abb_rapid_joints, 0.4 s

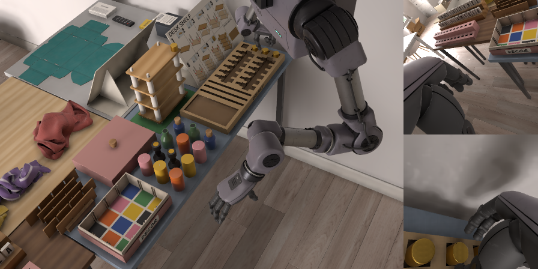R joints -48 37 60 47 -58 147, -206 -598 73, -2 13 -99, -99 -12 0, 43, tips 14 18 124, 23 76 125, 5 76 125, -11 40 66, -27 38 59. L joints -22 12 136 8 -81 0, 333 301 322, -6 7 -100, -99 13 7, 96, tips 15 12 123, 26 -105 124, 5 -106 125, -16 -106 122, -40 -102 103. Torso joints 724. Base. Camera 564 931 1377, -17 -65 -75, -93 35 -9
T_ROB_R: MoveAbsJ [-47.6,37.0,59.6,47.2,-57.6,147.5], vmax, fine, tool0;
T_ROB_R: g_MoveTo 43.2;
T_ROB_R: Set_thumb [14.4,17.9,123.9];
T_ROB_R: Set_index [23.1,76.2,125.1];
T_ROB_R: Set_middle [5.0,76.0,124.9];
T_ROB_R: Set_ring [-11.3,39.9,66.0];
T_ROB_R: Set_little [-27.0,37.5,59.4];
T_ROB_L: MoveAbsJ [-21.8,12.3,136.4,8.3,-80.7,0.5], vmax, fine, tool0;
T_ROB_L: g_MoveTo 96.0;
T_ROB_L: Set_thumb [15.0,12.0,123.1];
T_ROB_L: Set_index [25.9,-105.4,124.4];
T_ROB_L: Set_middle [5.0,-106.2,125.3];
T_ROB_L: Set_ring [-16.1,-106.3,121.7];
T_ROB_L: Set_little [-39.7,-102.0,103.2];
Set_torso [724.1];
Set_base [0.0,0.0,0.0];

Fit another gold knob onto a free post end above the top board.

T_ROB_R: MoveAbsJ [-45.0,36.1,56.4,47.2,-57.9,145.6], vmax, fine, tool0;
T_ROB_R: Set_thumb [15.4,17.9,123.9];
T_ROB_R: Set_index [23.5,76.2,125.1];
T_ROB_R: Set_ring [-11.4,40.1,65.6];
T_ROB_R: Set_little [-27.2,37.2,58.7];
T_ROB_L: Set_thumb [15.0,11.9,123.1];
Set_base [-0.1,-0.1,0.0];
